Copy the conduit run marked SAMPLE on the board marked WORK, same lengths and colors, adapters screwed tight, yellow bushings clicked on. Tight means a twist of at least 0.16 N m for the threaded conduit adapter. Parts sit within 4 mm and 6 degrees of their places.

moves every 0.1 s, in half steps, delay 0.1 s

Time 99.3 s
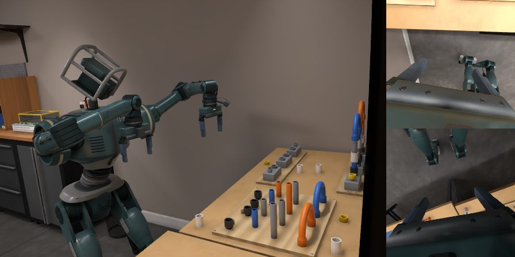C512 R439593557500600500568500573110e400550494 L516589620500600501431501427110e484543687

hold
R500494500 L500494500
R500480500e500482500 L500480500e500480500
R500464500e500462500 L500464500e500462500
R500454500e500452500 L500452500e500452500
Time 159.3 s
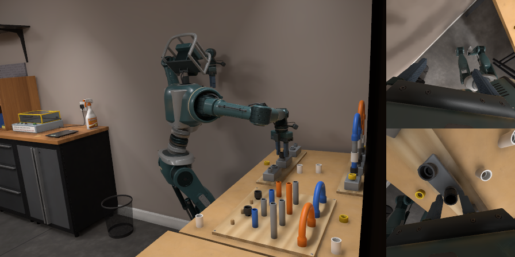C512 R608633657500600500562500422039e569566593 L529549786500600500507500400110e459506809

R500500500501392503500
R500500500500392500500
R500500500500392500500
R500500500500392500500
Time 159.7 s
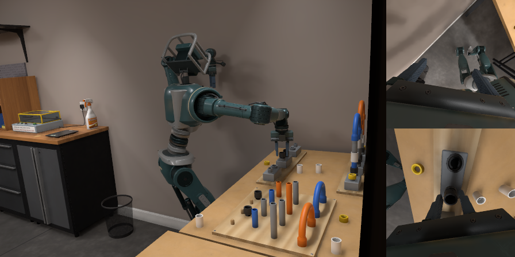C512 R608633657500600500599500489039e569565593 L529549785500600500507500400110e459506809

R500500500499392502500
R500500500499392502500
R500500500502392501500e500494500
R500500500502390501500
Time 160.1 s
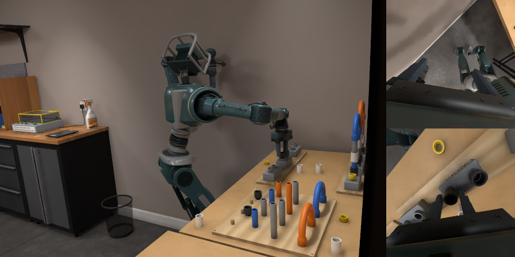C512 R608633657500600500578500562039e569565593 L529549786500600500507500400110e459506809

R500500500500390500500
R500502500499392502500
R500500500499392502500
R500500500500392500500
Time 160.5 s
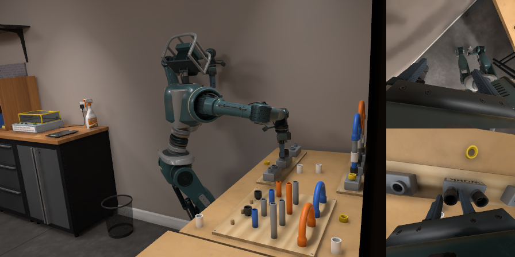C512 R608633657500600500511500599039e569565593 L529549786500600500507500400110e459506809

R500500500500392500500e502492501
R500500500500408500500
R502500501500448500500
R500500500
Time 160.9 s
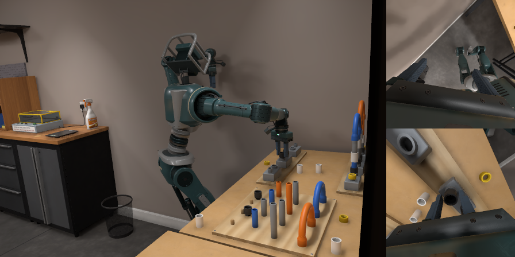C512 R608633657500600500440500580039e569564593 L529549786500600500507500400110e459506809

hold
hold
R500500500500500500461
hold
hold
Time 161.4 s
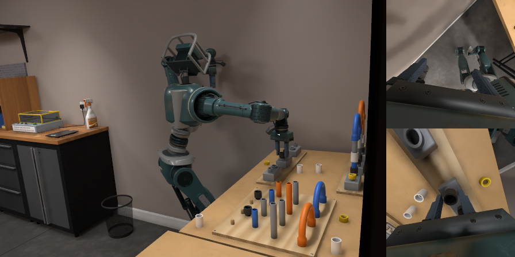C512 R608633657500600500435500576038e569564593 L529549786500600500507500400110e459506809

hold
hold
hold
R500500500500516500500
R500500500500556500500
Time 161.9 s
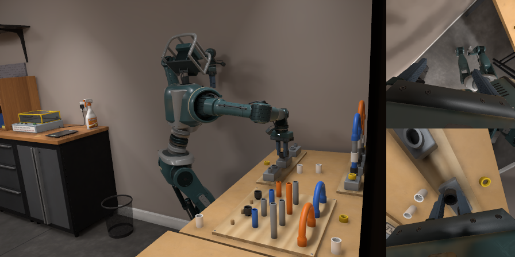C512 R608633657500600500434500576029e569564593 L529549786500600500507500400110e459506809

R500500500500592500500
R500500500500606500500
R500500500500608500500
R500500500500608500500
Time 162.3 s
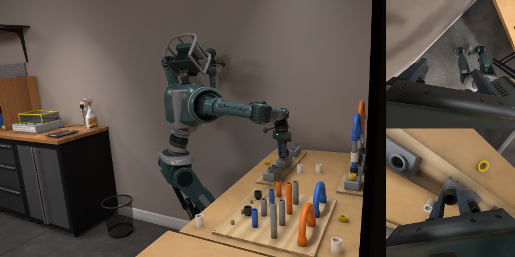C512 R608633657500600500484500599029e569565593 L529549786500600500507500400110e459506809

R500500500501608498500e500496500
R500500500501610498500
R500500500498610499500
R500500500498608499500
